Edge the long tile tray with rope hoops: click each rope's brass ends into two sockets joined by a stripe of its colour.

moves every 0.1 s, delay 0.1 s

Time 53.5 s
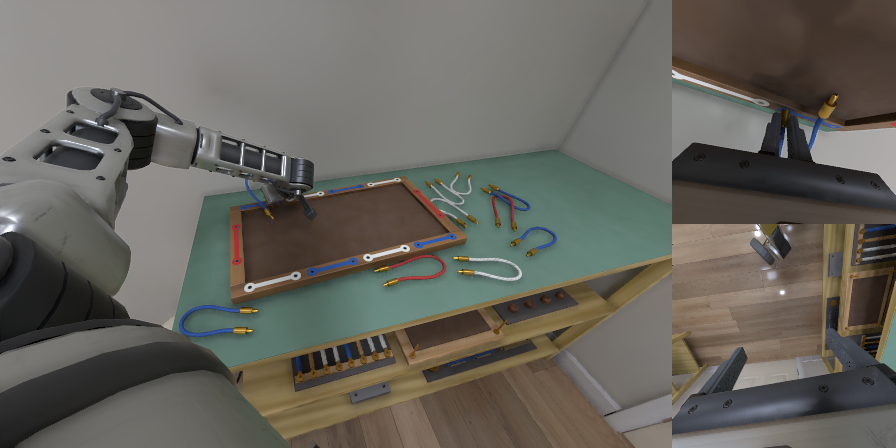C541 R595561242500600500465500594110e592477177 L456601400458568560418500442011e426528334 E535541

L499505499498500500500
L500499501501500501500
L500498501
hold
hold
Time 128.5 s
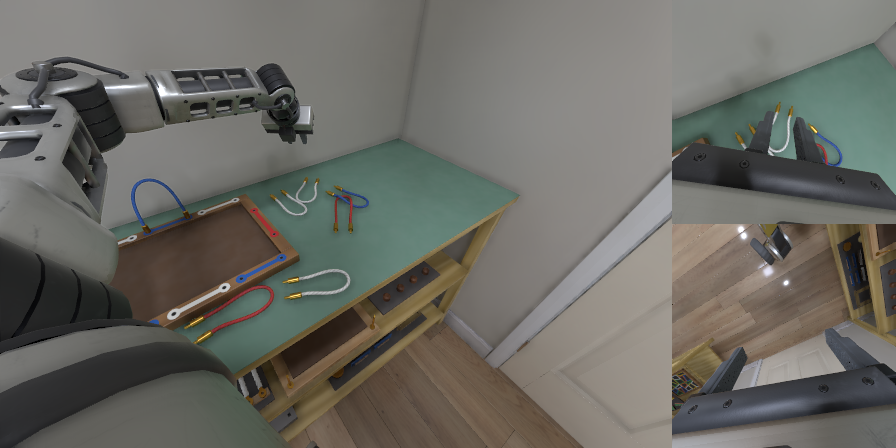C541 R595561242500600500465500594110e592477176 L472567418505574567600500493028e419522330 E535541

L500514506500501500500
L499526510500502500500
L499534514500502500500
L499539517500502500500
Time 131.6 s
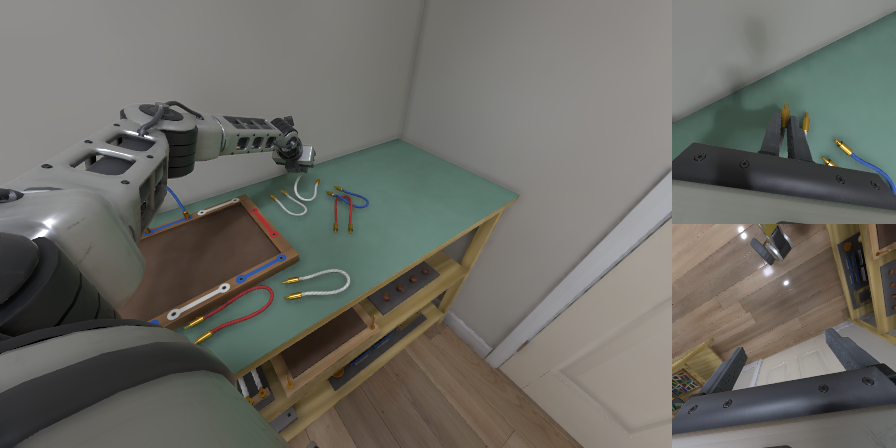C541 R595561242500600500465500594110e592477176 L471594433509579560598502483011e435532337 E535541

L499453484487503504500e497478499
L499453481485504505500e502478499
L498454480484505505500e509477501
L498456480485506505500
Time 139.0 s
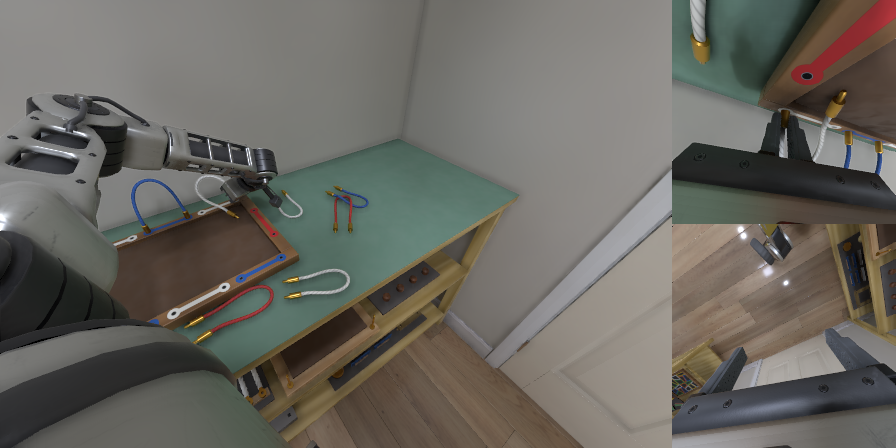C541 R595561242500600500465500594110e592477176 L424602402440568543442500419011e417529330 E535541

L500500500500499501500
L500498500500500501500
hold
hold
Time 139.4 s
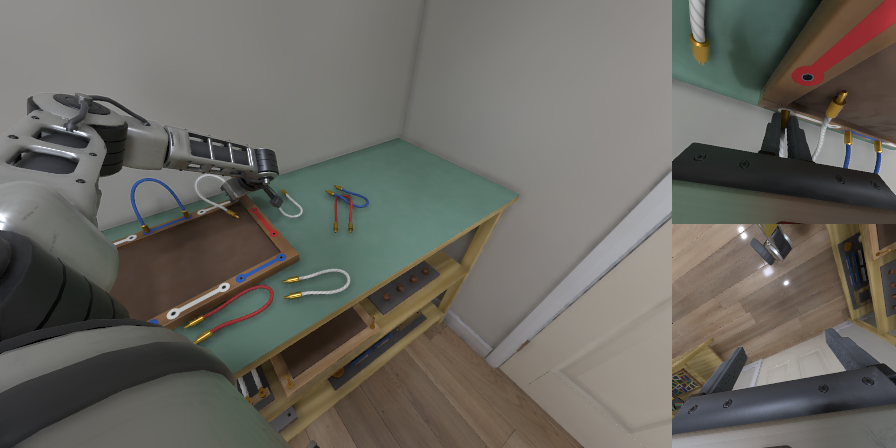C541 R595561242500600500465500594110e592477176 L425601401439567543442500418010e417529330 E535541

L500499500500499500518
L500500500
hold
hold
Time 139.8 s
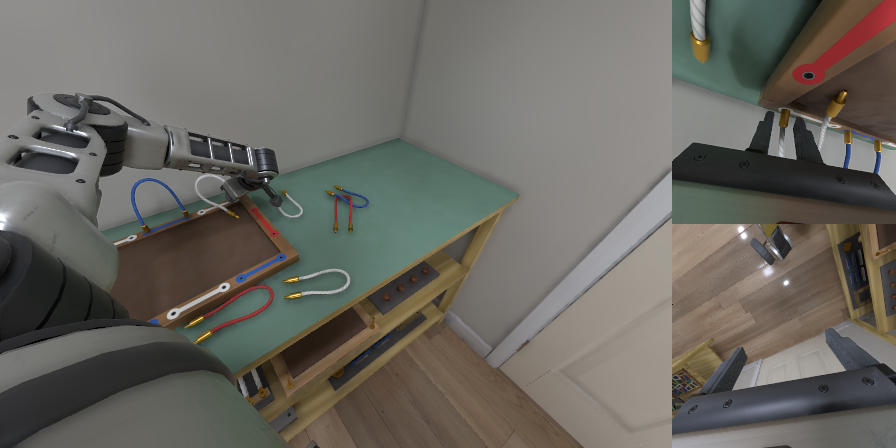C541 R595561242500600500465500594110e592477176 L424601401439567542443500418028e418529330 E535541

hold
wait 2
L502498498
L504495497
L507491494500500499500
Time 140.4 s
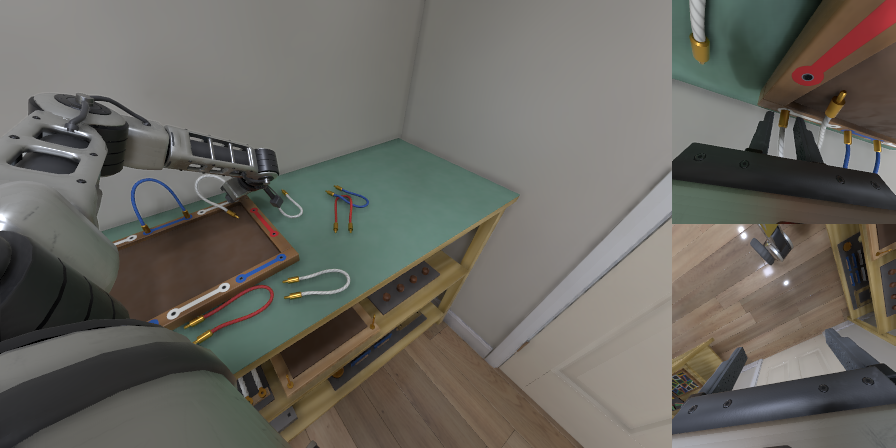C541 R595561242500600500465500594110e592477176 L425601401439567542443500418028e417529330 E535541

L510489492499500498500
L510488491497500495500
L508489491495499492500
L505492492494499488500
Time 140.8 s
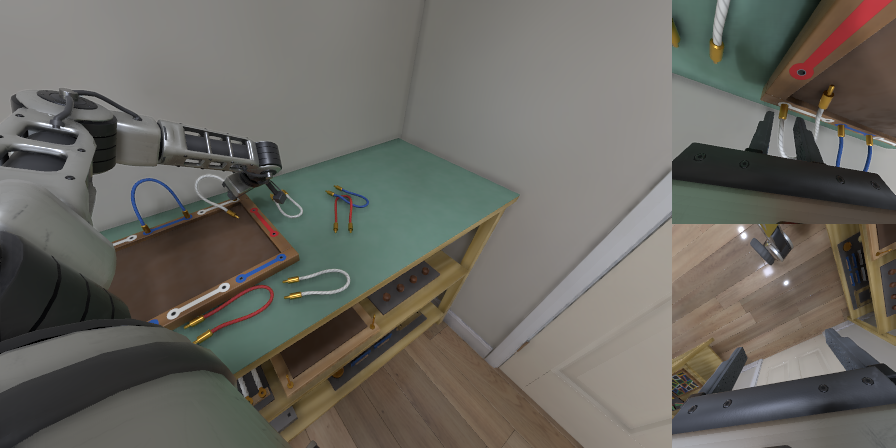C541 R595561242500600500465500594110e592477176 L429596397443572540443501418028e414527328 E535541

L502494493493498485500
L500495494491498484500
L500496494491498484500
L501496494491498484500
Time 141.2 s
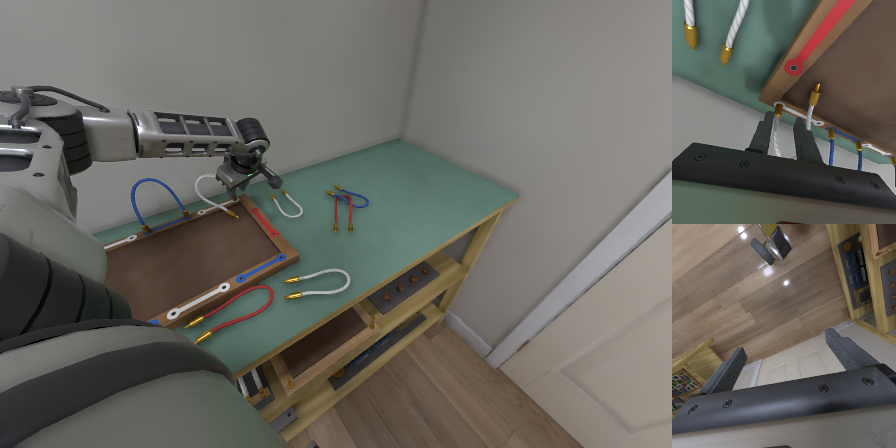C541 R595561242500600500465500594110e592477176 L430593394459586530445503416028e408527323 E535541

L500496494491498484500
L499497495491498484500
L498498496491498484500
L496499496490498484500
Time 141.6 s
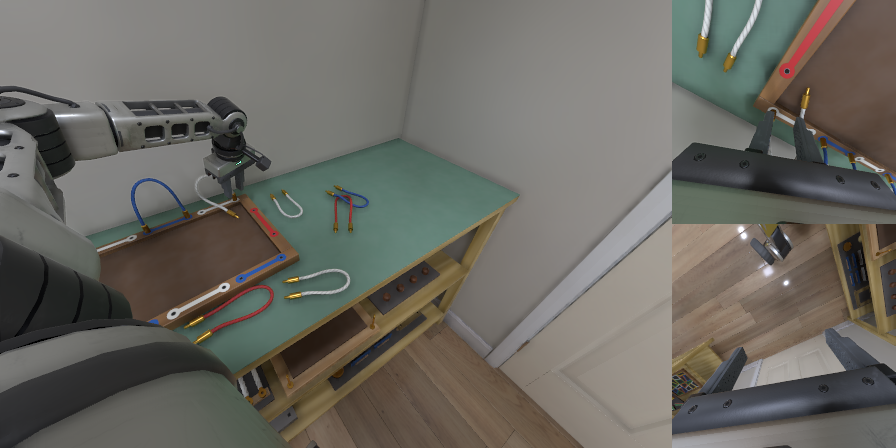C541 R595561242500600500465500594110e592477176 L430592392481597517449505414028e405527321 E535541

L495499497490498484500
L495500497490498485500
L496500497490498485500
L496500498490498485500
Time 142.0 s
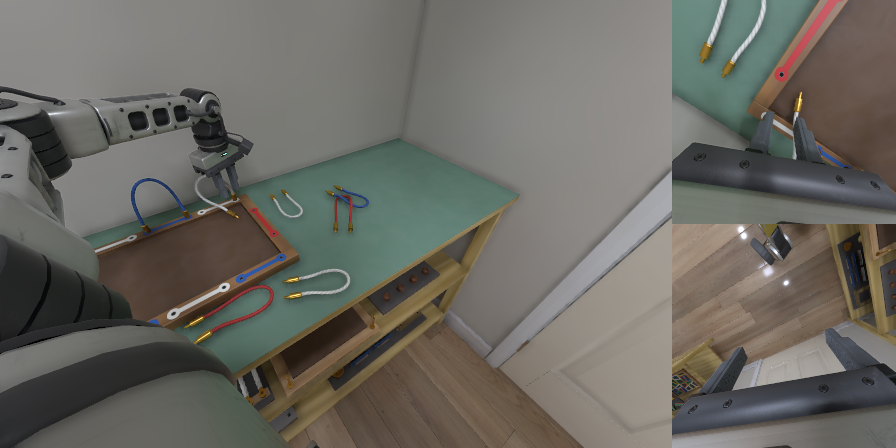C541 R595561242500600500465500594110e592477176 L428592391504600502452503412028e406527321 E535541

L495500498490498485500
L495500498491498486500
L496500498493498488500
L498500499495499492500
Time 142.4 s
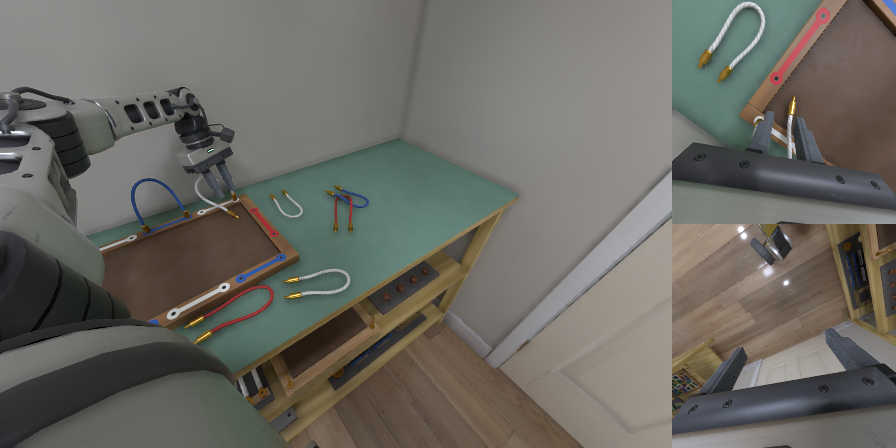C541 R595561242500600500465500594110e592477176 L426592390526596488456501410028e410528325 E535541

L499500499497500495500
hold
hold
hold
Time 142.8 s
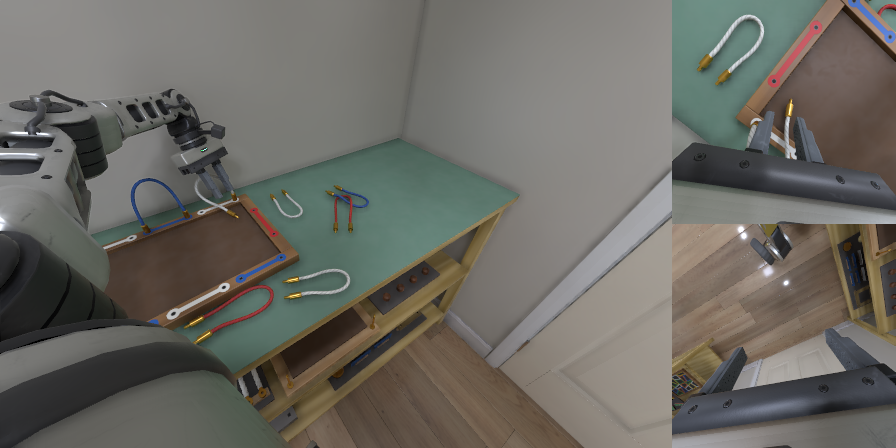C541 R595561242500600500465500594110e592477176 L425591389532594485456501410028e412529326 E535541

L500506498499500499500
L501513496
L502521493498500498500
L503525491498500497500
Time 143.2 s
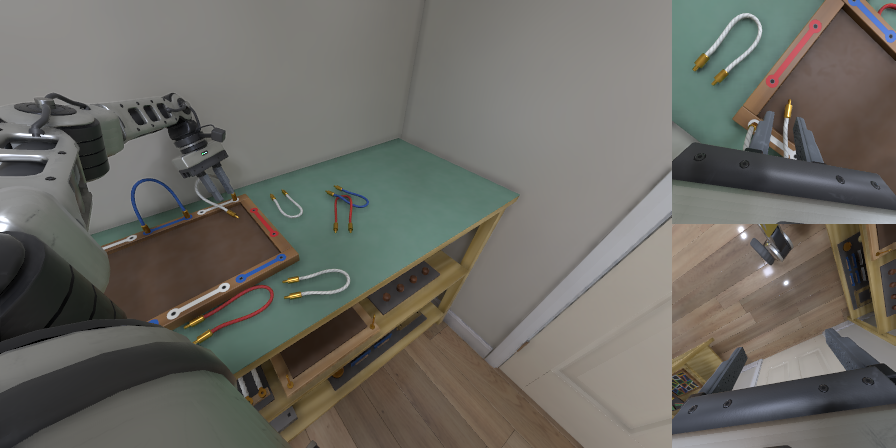C541 R595561242500600500465500594110e592477176 L426595388533593484456500410028e412531326 E535541

L503523493
L502518496500500498500
L501511499
L500506500
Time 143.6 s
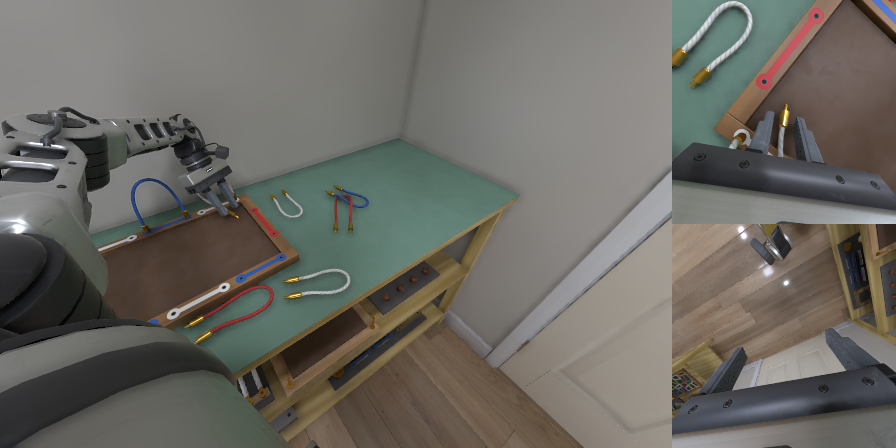C541 R595561242500600500465500594110e592477176 L427604386536592482456500410028e412534326 E535541

L501503500
hold
L500500500
hold
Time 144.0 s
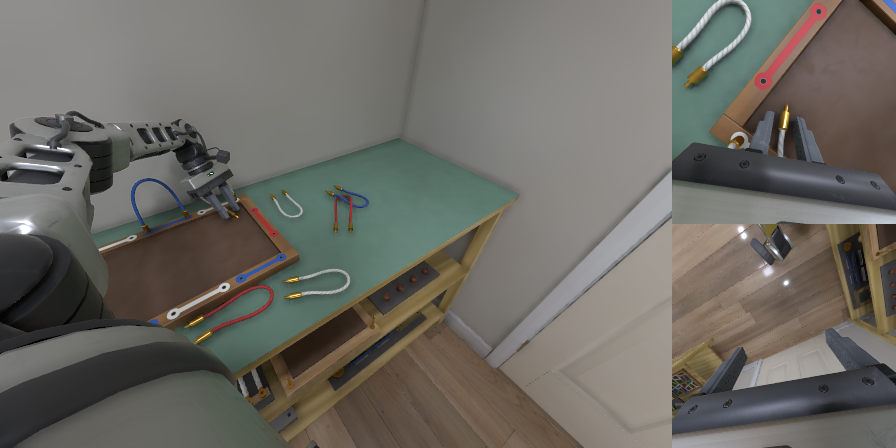C541 R595561242500600500465500594110e592477176 L427605386536591483456501410028e412534326 E535541

L500500500500500500471
L500500500
hold
hold
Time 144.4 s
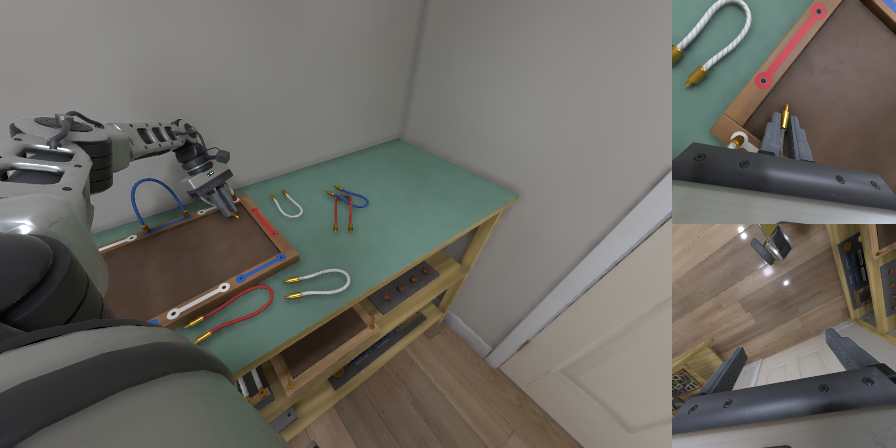C541 R595561242500600500465500594110e592477176 L427605386536591483456501410011e412534326 E535541

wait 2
L500497500501500502500
L500493500502500504500
L498489500505500508500
L496487500507501511500
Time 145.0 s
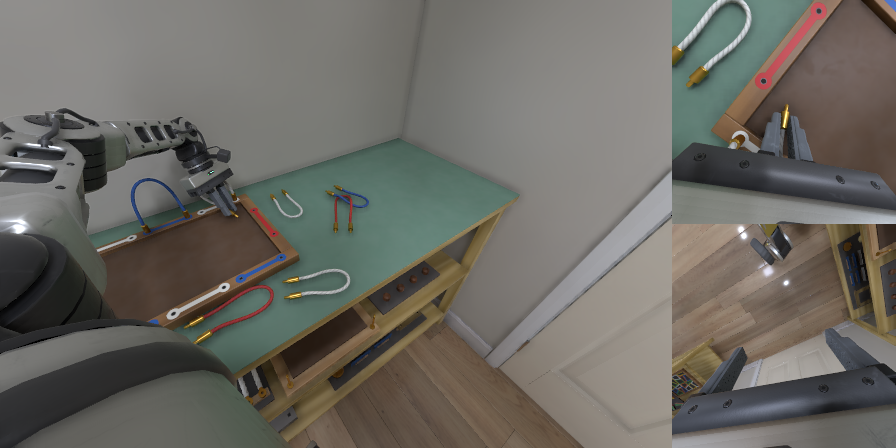C541 R595561242500600500465500594110e592477176 L427603386532593485456501410011e409532324 E535541

L494487500509502513500
L491489501510502515500
L489493501510502516500
L487495501510502516500
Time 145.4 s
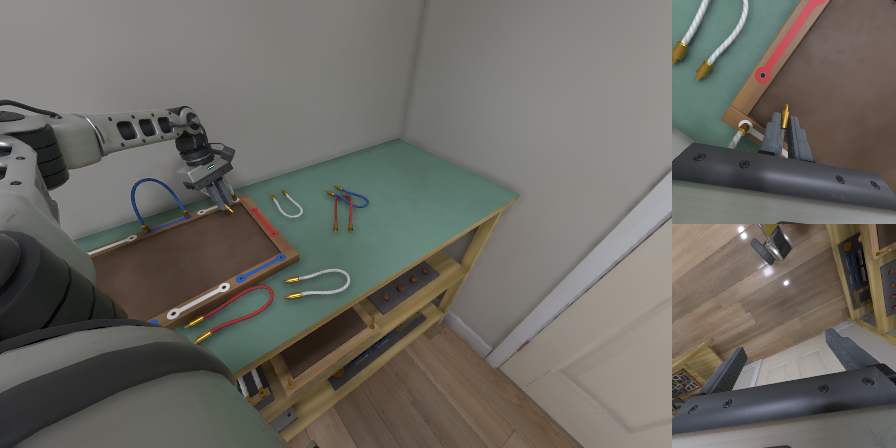C541 R595561242500600500465500594110e592477176 L424598386512599498453504412011e401529317 E535541

L486497501510502516500
L486497502510502516500
L487497501510502516500
L486497501510502517500
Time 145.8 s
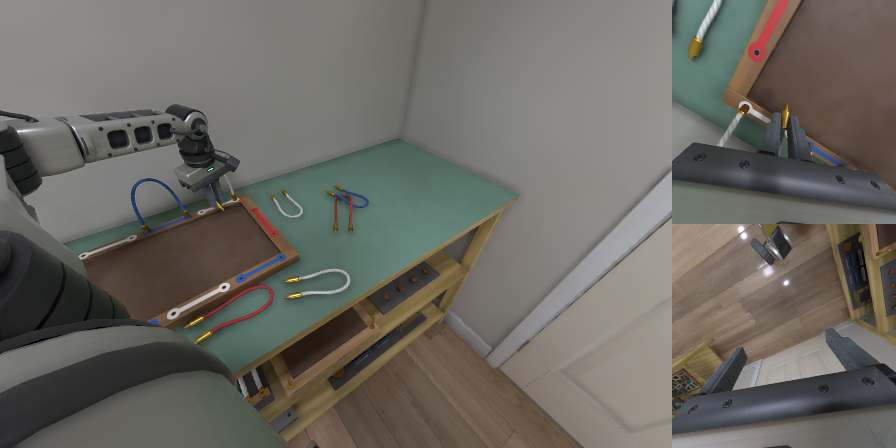C541 R595561242500600500465500594110e592477176 L418597386488599513449505414011e397530313 E535541

L486497501510502517500
L486497501509502517500
L486497501509502517500
L486497501509501517500
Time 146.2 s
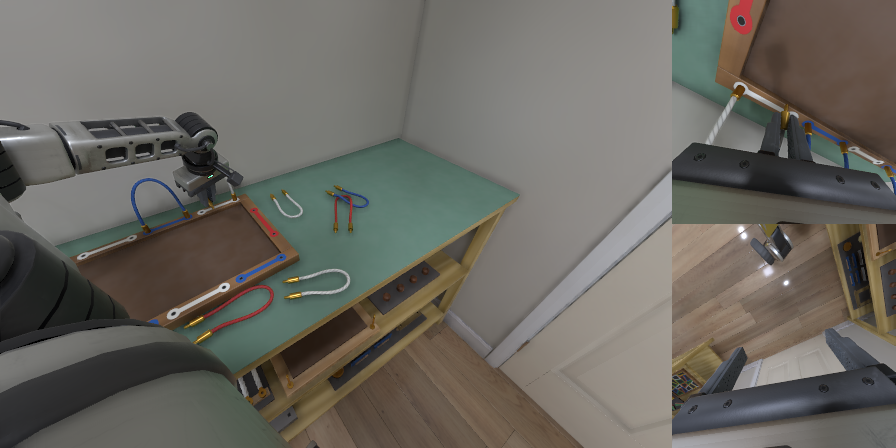C541 R595561242500600500465500594110e592477176 L412596387465590527446504416011e396530311 E535541

L487498500509501516500
L488499501508502516500
L491501501507501514500
L495503500506501511500
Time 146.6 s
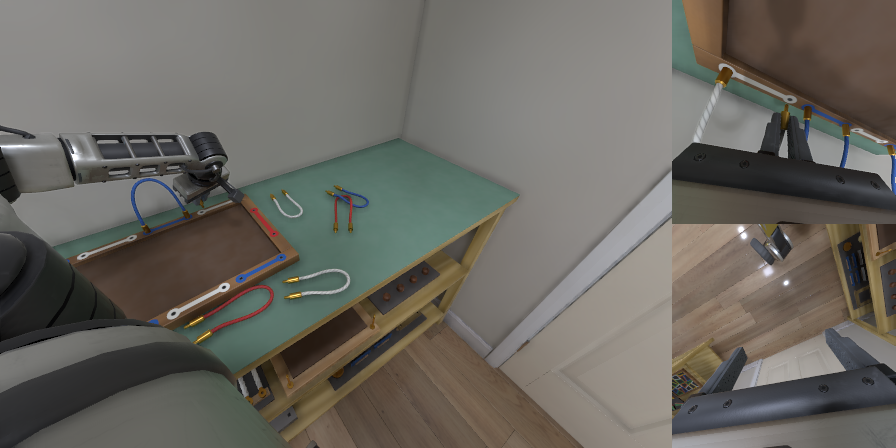C541 R595561242500600500465500594110e592477176 L407595387448577538443502418011e396530311 E535541

L498503500504501507500
L499503500502500504500
hold
hold
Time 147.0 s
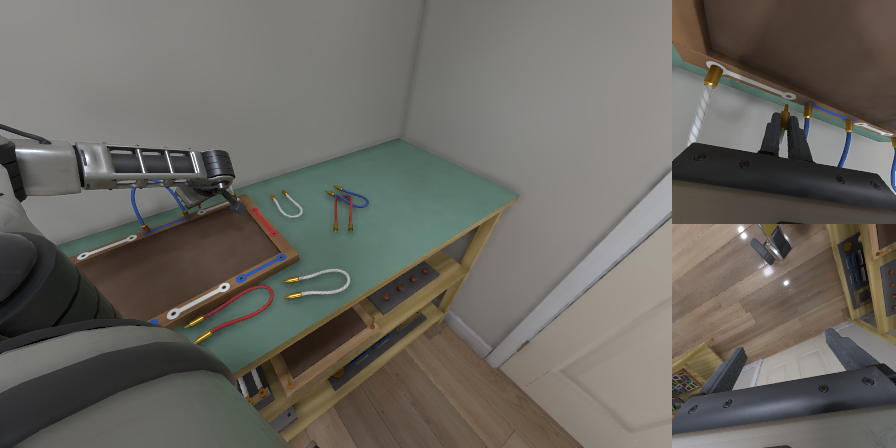C541 R595561242500600500465500594110e592477176 L406596387439567543443500418011e397531313 E535541

hold
L500504500
L500508500
L500510500
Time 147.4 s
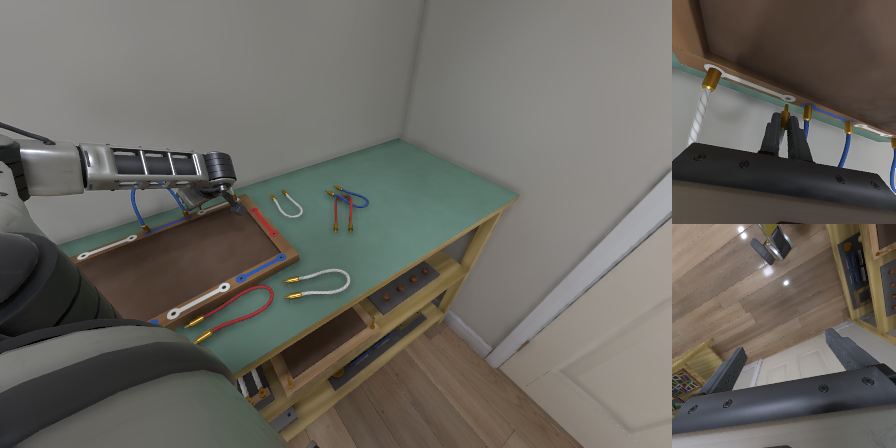C541 R595561242500600500465500594110e592477176 L406598387439567542443500418011e397531313 E535541

L500509500
L500509500
L500509499
L500508499498501499500
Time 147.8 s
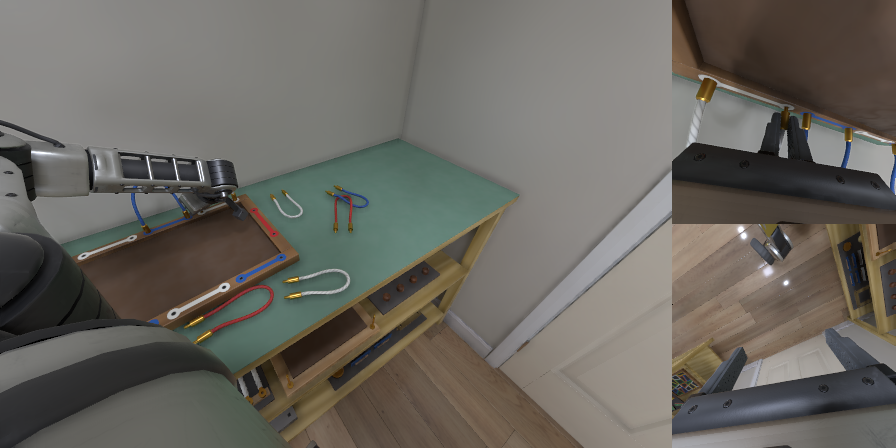C541 R595561242500600500465500594110e592477176 L405601387439566543443501418011e398531314 E535541

hold
hold
L499511498498500498500
L499515497497500497500
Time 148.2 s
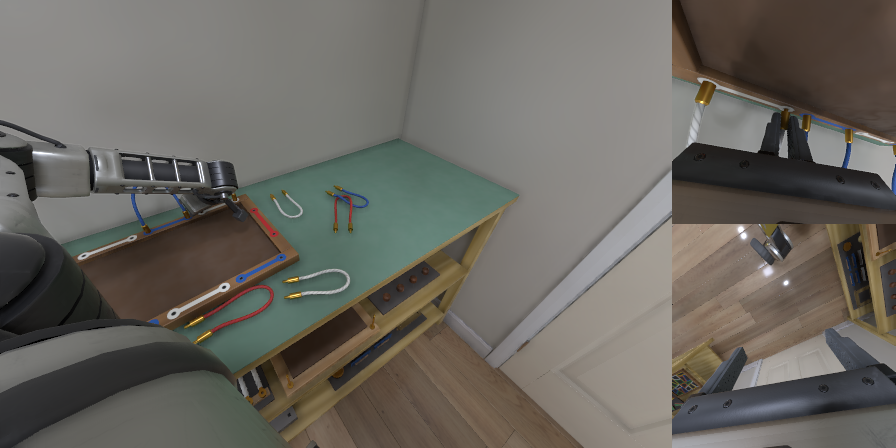C541 R595561242500600500465500594110e592477176 L405601388439567543442500418011e398531314 E535541

L499515497
hold
hold
L500505499498500499500
L500499500500500501500
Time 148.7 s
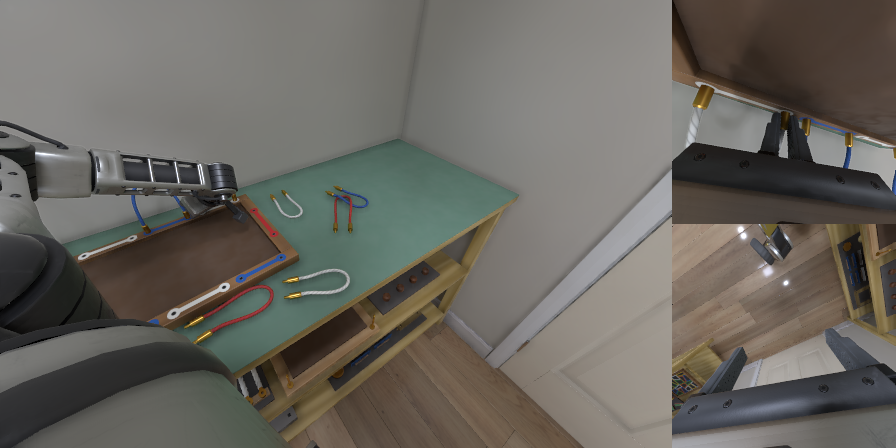C541 R595561242500600500465500594110e592477176 L405602388440567543442501418011e398532315 E535541

L500498500
hold
hold
hold
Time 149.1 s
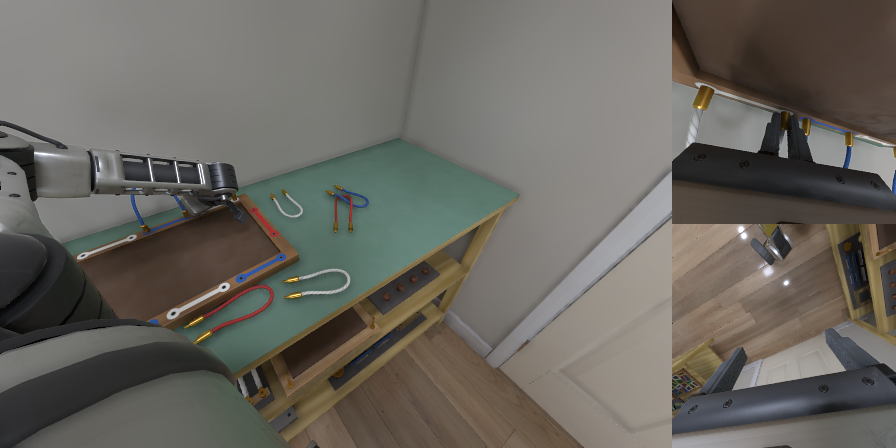C541 R595561242500600500465500594110e592477176 L406602387439567543442500418011e398532314 E535541

L500499500500500500517
L500500500
hold
hold
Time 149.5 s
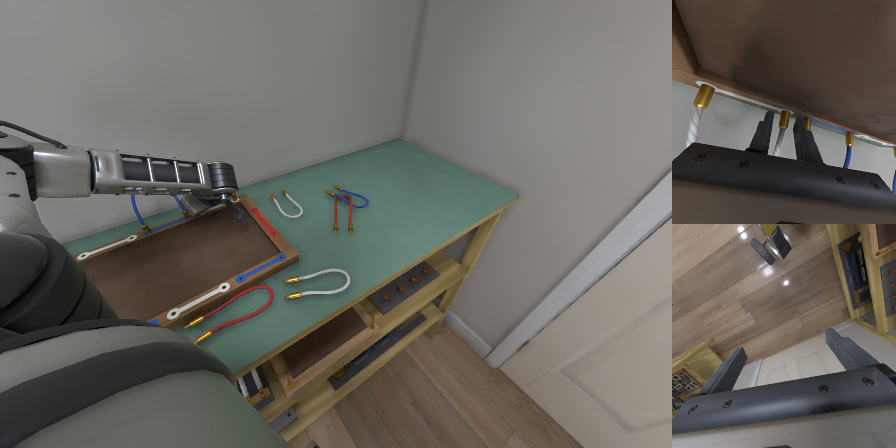C541 R595561242500600500465500594110e592477176 L406602387440567543442500418028e398532314 E535541

hold
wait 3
L502498498
L505495496
L510490493499500500500
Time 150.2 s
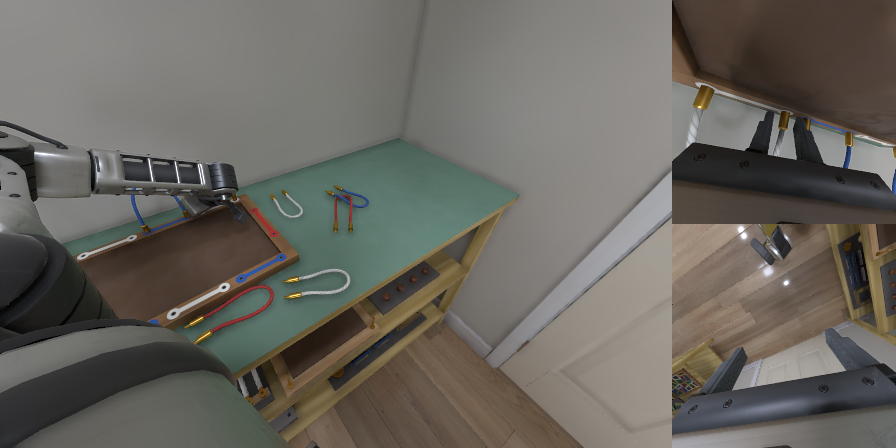C541 R595561242500600500465500594110e592477176 L406602387439567543442500418028e398531314 E535541

L514486491497501501500
L519483488494503502500
L521482485491504503500
L523483484488506505500
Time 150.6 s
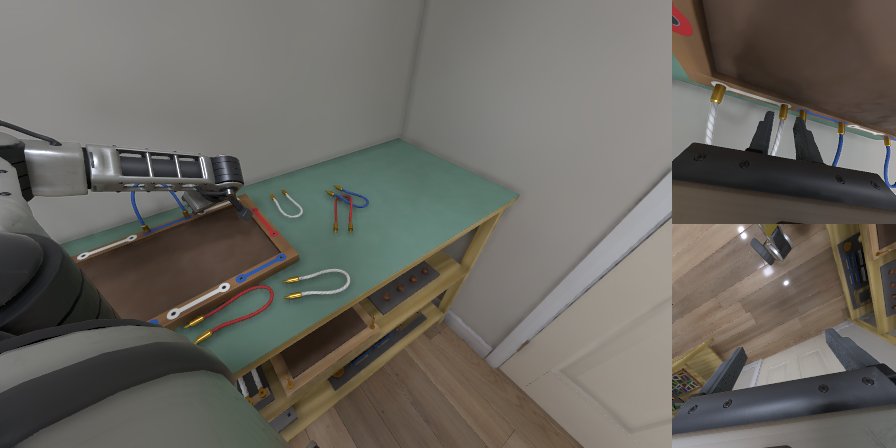C541 R595561242500600500465500594110e592477176 L413595382439568540440494420028e398531314 E535541

L524485484485508506500
L523487484484509506500
L522490484484509505500
L521495485484510505500
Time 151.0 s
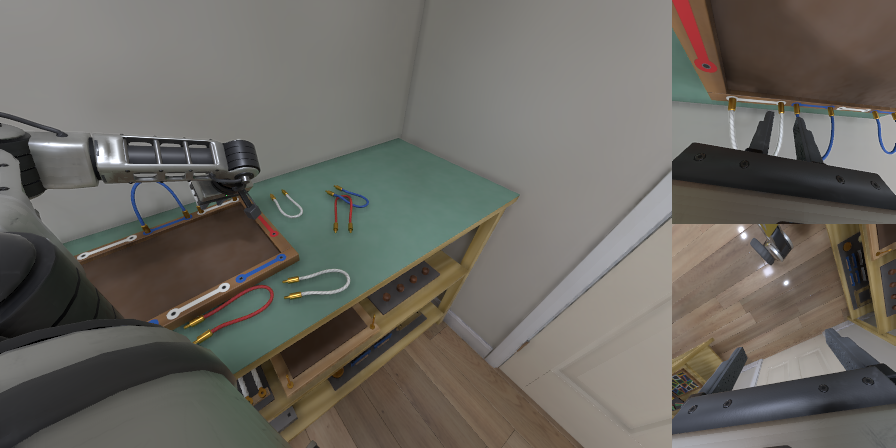C541 R595561242500600500465500594110e592477176 L423589375438571533432472432028e401530317 E535541

L520498486485510505500
L519501486485511505500
L519502485485511505500
L519503485485511504500
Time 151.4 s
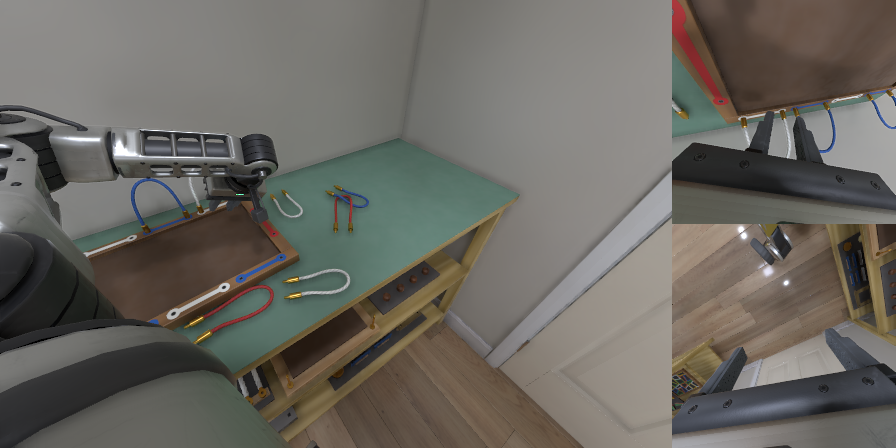C541 R595561242500600500465500594110e592477176 L430588369437573527426456449028e404530320 E535541

L519502486485511504500e512497511
L518502486485511504500e512496511
L519502486485511504500
L519503486484511503500
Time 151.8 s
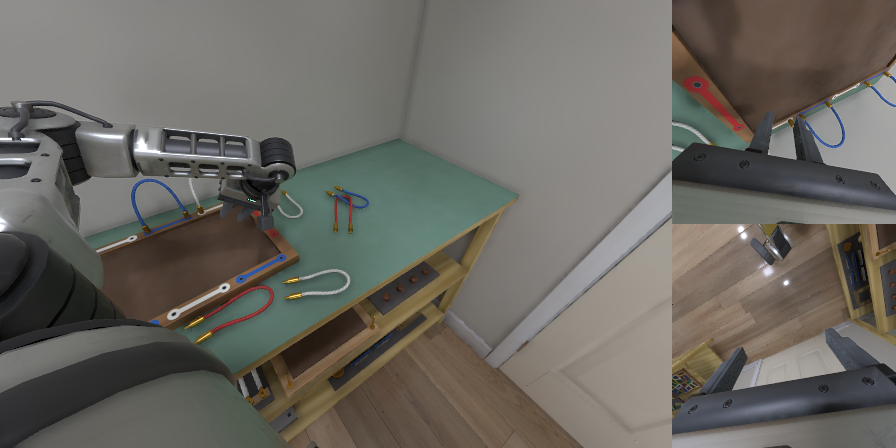C541 R595561242500600500465500594110e592477176 L440589362436575520423441477028e411530326 E535541

L519502486484511503500
L518502486485511503500
L519502485485512502500
L519503485485512502500
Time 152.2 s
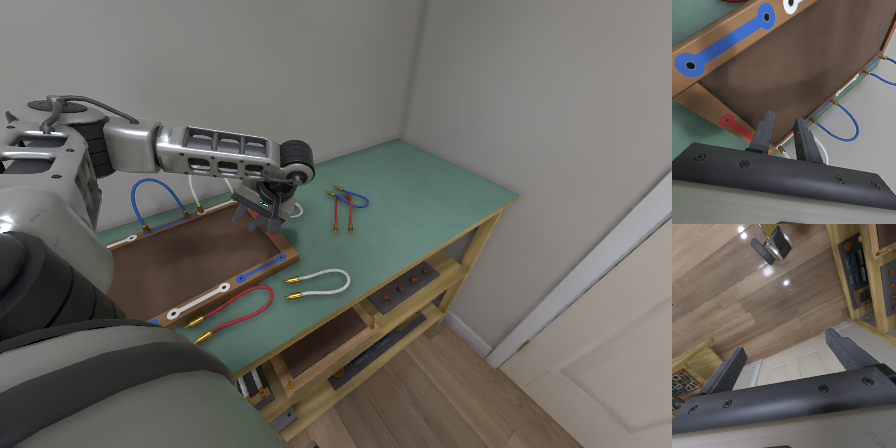C541 R595561242500600500465500594110e592477176 L447590357436575514424435501028e416530329 E535541

Re500500499 L519503485485511502500e518493510
L519502486485511502500e521488510
Re500498501 L519501486485511501500e520488509
L518503486484512501500e521490508
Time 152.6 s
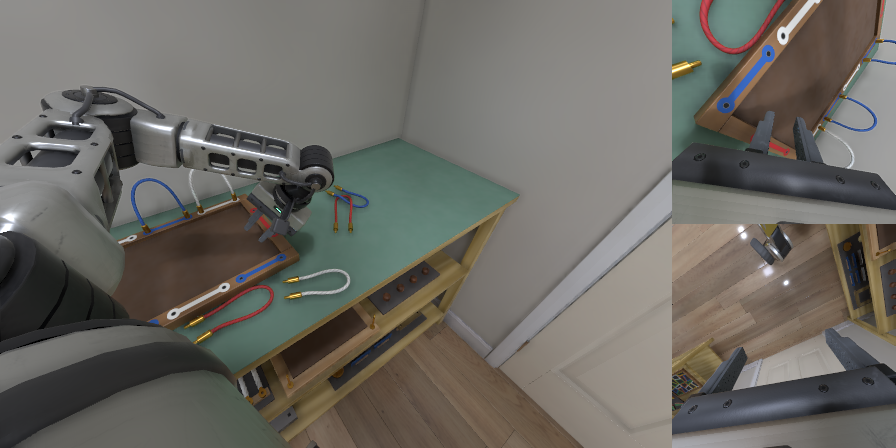C541 R595561242500600500465500594110e592477176 L456592350435576508429437532028e425527334 E535541

L518503486484512501500e519492507
L519502486485511500500
L519501485485511500500
L519502485484512500500e521499506
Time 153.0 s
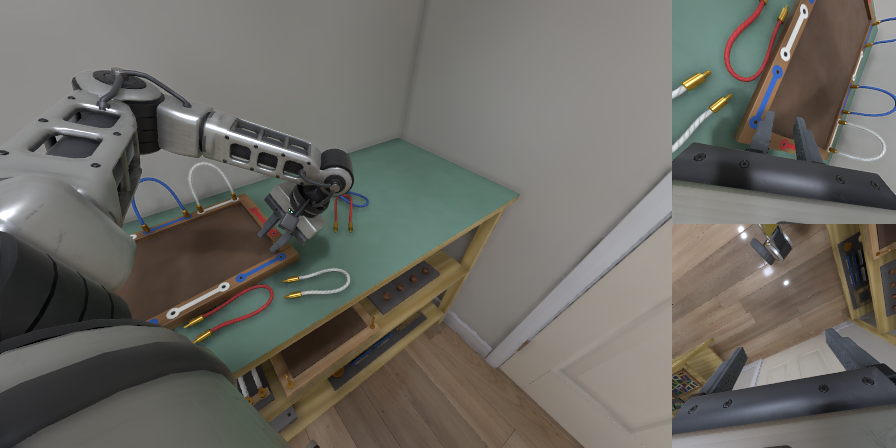C541 R595561242500600500465500594110e592476176 L464592344436576501438447557028e433524337 E535541

Re501499500 L519502486484512500500e522494505
L519503486485511500500e521494504
Re500503499 L518502486485511499500
L519501486485512499500
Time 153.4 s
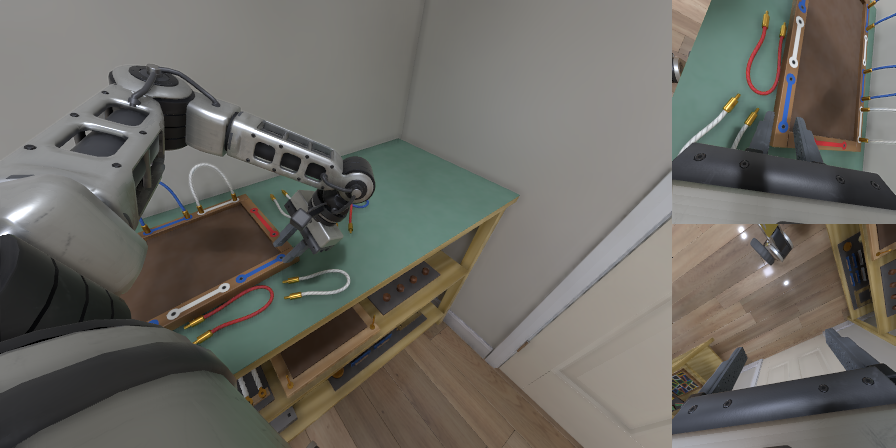C541 R595560242500600500465500594110e592476176 L472592337435576495450462578028e443522338 E535541

L519502485485512499500
L519504485484511499500
L518502486485511498500
L517502487486510498500
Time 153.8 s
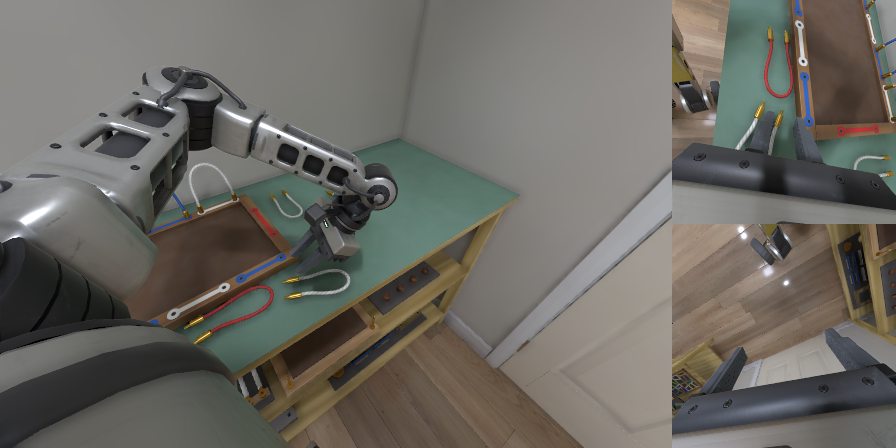C541 R595561242500600500465500594110e592477176 L481594331435575488465483592028e451525340 E535541

L514502489488509498500
L510501492491506499500
L506501495495504499500
L503501498
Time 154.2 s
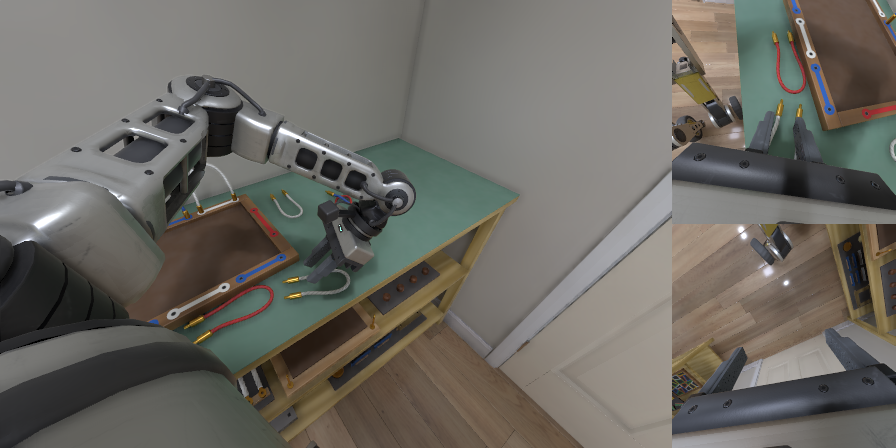C541 R595561242500600500465500594110e592477176 L486595327435574484476499597028e455527340 E535541

hold
L500500500500500500500
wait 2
L496506499
L492513498
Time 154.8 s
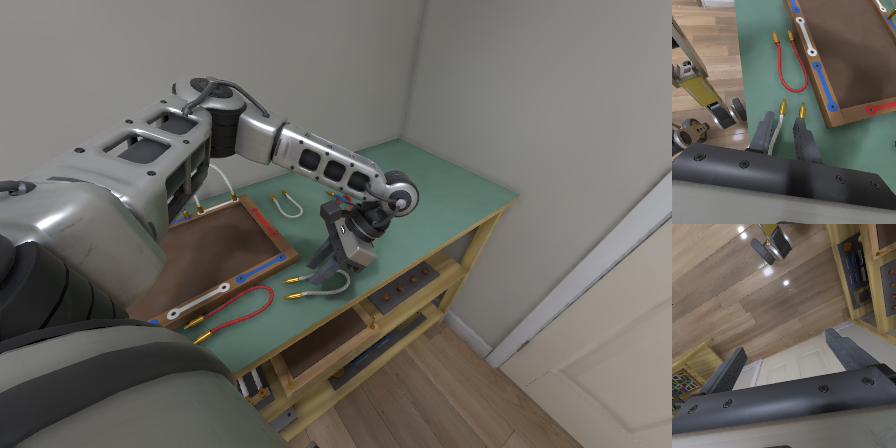C541 R595561242500600500465500594110e592477176 L486595327435574485477500597028e455527340 E535541

L486521497
L482527496
L484526496
L490521498
